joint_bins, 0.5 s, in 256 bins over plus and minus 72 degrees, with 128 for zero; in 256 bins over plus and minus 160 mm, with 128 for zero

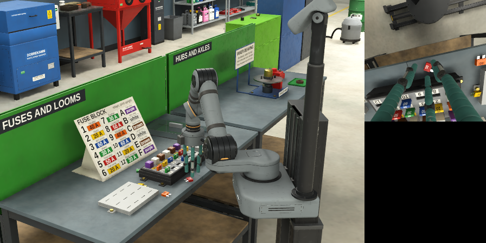R joints -2 80 37 107 -10 41 -86, 295 -352 867, 1 0 -100, 6 100 0, 45. Torso joints 747. Base. Camera 426 1730 1875, -4 -94 -35, -100 4 0

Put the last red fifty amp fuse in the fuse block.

129 128 136 126 130 122 133 90 128 128 128 128
